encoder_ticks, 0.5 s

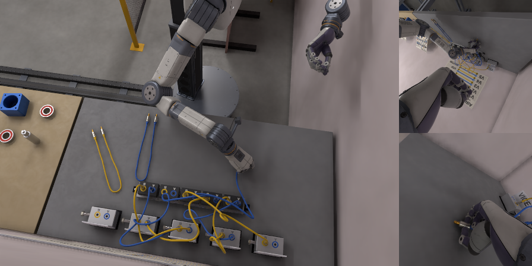R joints -25 45 37 105 54 -63 -2, 401 -562 0, 4 3 -100, 98 -20 3, 0, tips 17 35 105, 19 57 107, 7 43 67, -10 40 60, -21 40 54. L joints 102 10 -99 86 -22 18 5, 539 -250 332, 54 -84 4, 72 48 50, 0, tips 14 -47 122, 22 -51 126, 4 -49 125, -13 -51 122, -28 -53 109. Torso joints 707. Base. Camera 399 -953 1184, -17 35 -92, 91 41 -1
1762,2554,2463,3241,2666,1334,2026,0,17,35,105,19,57,107,7,43,67,-10,40,60,-21,40,54,3204,2159,919,3031,1796,2251,2104,0,14,-47,122,22,-51,126,4,-49,125,-13,-51,122,-28,-53,109,707,0,0,2048

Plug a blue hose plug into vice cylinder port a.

1753,2572,2481,3258,2679,1316,2043,0,19,47,99,21,43,99,7,44,63,-10,42,57,-21,41,52,3204,2159,919,3031,1796,2250,2104,1,19,-68,111,19,-35,119,5,-44,122,-13,-52,122,-27,-53,109,707,0,0,2048
